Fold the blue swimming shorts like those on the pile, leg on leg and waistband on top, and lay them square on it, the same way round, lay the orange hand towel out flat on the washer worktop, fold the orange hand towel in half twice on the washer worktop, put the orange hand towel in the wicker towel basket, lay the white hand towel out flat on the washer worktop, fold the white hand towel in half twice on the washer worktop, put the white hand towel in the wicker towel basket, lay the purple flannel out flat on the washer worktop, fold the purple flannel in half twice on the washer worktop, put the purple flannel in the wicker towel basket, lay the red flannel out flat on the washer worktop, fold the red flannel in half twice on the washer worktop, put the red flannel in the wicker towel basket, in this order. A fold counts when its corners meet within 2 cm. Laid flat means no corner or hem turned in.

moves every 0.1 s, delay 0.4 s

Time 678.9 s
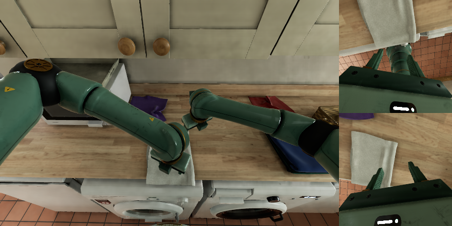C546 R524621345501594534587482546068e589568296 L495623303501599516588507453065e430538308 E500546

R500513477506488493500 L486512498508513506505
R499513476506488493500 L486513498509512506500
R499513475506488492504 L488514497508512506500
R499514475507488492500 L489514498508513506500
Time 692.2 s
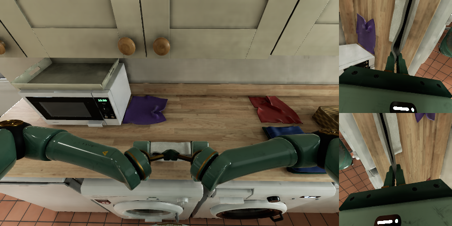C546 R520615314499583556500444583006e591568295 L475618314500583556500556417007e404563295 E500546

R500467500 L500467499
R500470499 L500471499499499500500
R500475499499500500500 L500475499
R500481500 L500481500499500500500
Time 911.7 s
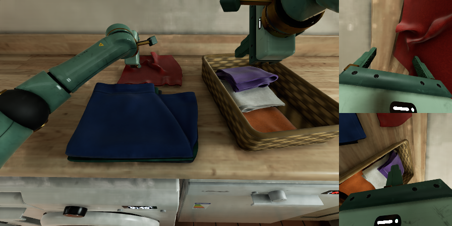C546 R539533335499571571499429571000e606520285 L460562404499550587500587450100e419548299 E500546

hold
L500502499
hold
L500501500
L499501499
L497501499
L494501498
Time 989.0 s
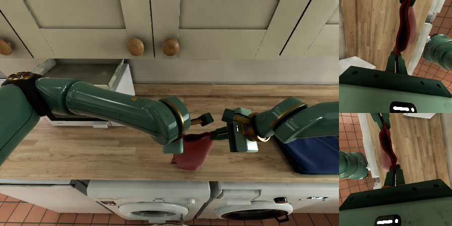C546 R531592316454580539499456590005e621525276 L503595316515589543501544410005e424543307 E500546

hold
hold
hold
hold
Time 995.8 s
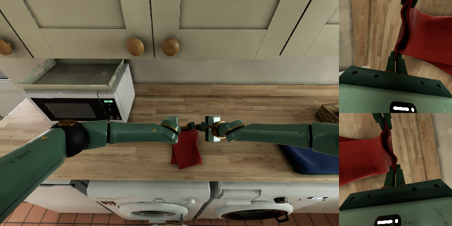C546 R531635361454565560499432573005e604561290 L502638361514572568501569427005e432572299 E500546

R500493500499500500500 L499493500499500500500
R500485501498500500500 L499486501498500500500
R499478503497500500500 L499479502497500500500
R498475503496500500500 L498476502495500500500
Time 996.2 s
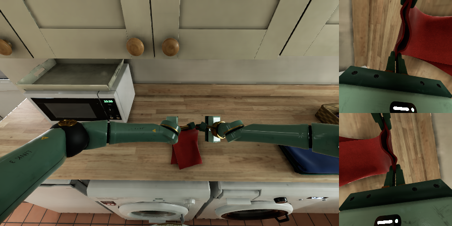C546 R531635361454565561500431573005e604562290 L502638361514572568501569427005e432572299 E500546

R498473502495500500500 L498473501495500500500e494479508
R498473501495499500500 L498473500495500500500
R498473501495500500500 L498474499495500500500
R498473500494500499500 L498474500494500500500
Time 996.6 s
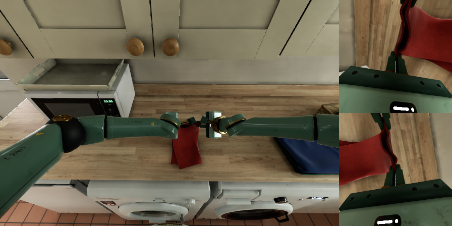C546 R530627362454567558500435576005e604553293 L502630362515575564501565424005e430568301 E500546

R498473500494500499500 L497473500494500500500
R498472500494500500500e489461505 L497473500494500500500e497490503
R498472500495500500500e491465502 L498474499495500501500e497482504
R498473499495500500500e492469500 L498474498495500501500
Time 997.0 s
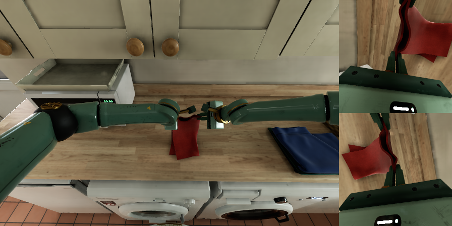C546 R530616362454572553499441580005e602537296 L501619362515580559501559419005e427560304 E500546

R499473499495501500500e497476497 L498473498495500500500
R498474498495500500500e500483496 L498473498495500500500
R498476497496500500500e505493495 L498476498496500500500
R498480497496500500500e507499495 L499480498497500500500
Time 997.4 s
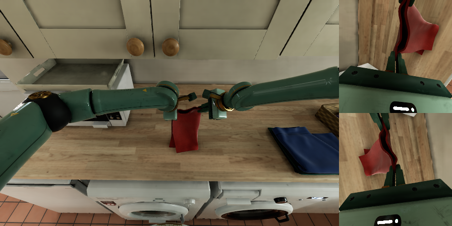C546 R529604362454575547499447585005e599522297 L500607362514584552501553415005e426552306 E500546

R499485497497500500500e507503496 L499485498497500501500
R500489498498500500500e505502497 L499490499
R500495499e502502499 L500494499499500500500
L500498499499500500500
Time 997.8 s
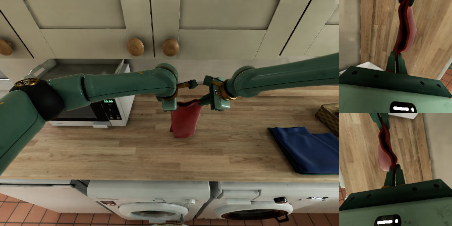C546 R528594361454578542499452588005e600518295 L500597361515587548501548412005e425546307 E500546

hold
hold
hold
hold
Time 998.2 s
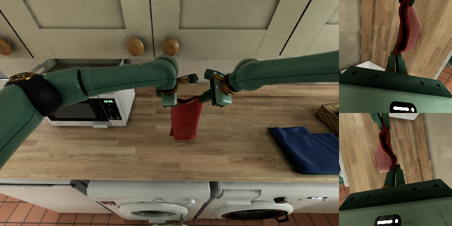C546 R528592361454579541499453588005e602519294 L499594361515588546501546411005e425544307 E500546

hold
hold
hold
hold
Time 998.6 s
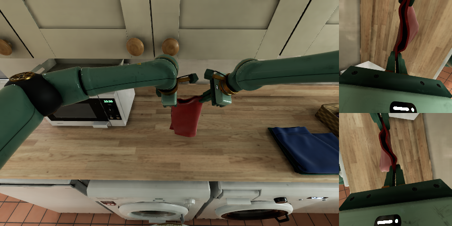C546 R528592361454579541499453588005e602519294 L499594361514588546501546411005e425544307 E500546

hold
hold
hold
hold
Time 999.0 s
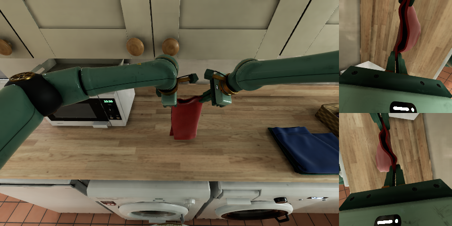C546 R528592361454579541499453588005e602519294 L499595361514588546501546411005e425544307 E500546

hold
hold
hold
hold
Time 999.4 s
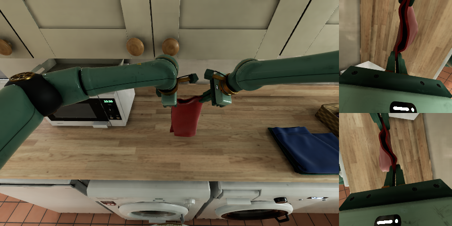C546 R528592361454579541499453588005e602519294 L499595361514588546501546411005e425544307 E500546

hold
hold
hold
hold
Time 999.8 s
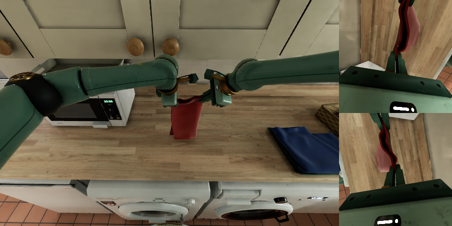C546 R528592361454579541499453588005e602519294 L499595361514588546501546411005e425544307 E500546

hold
hold
hold
hold
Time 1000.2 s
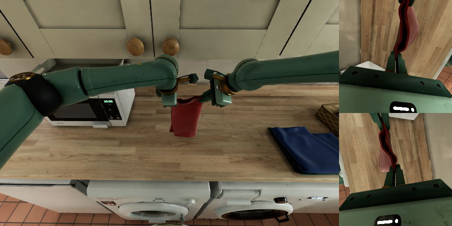C546 R528592361454579541499453588005e602519294 L499595361514588546501546411005e425544307 E500546

hold
hold
hold
hold
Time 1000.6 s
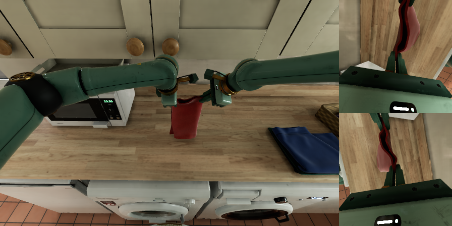C546 R528592361454579541499453588005e602519294 L499595361514588546501546411005e425544307 E500546

hold
hold
hold
hold
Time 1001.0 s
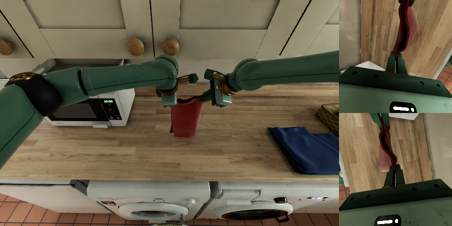C546 R528592361454579541499453588005e602519294 L499595361514588546501546411005e425544307 E500546

hold
hold
hold
hold
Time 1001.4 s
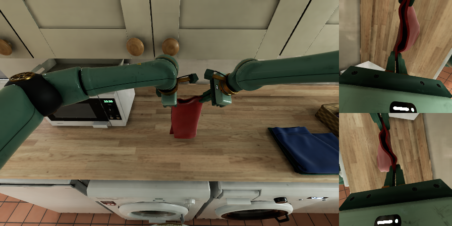C546 R528592361454579541499453588005e602519294 L499595361514588546501546411005e425544307 E500546

hold
hold
hold
hold
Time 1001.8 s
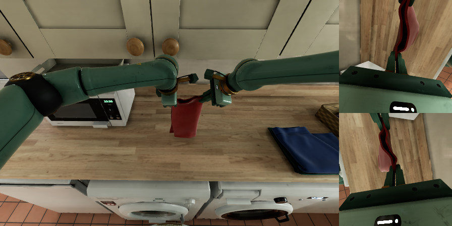C546 R528592361454579541499453588005e602519294 L499595361514588546501546411005e425544307 E500546

hold
hold
hold
hold
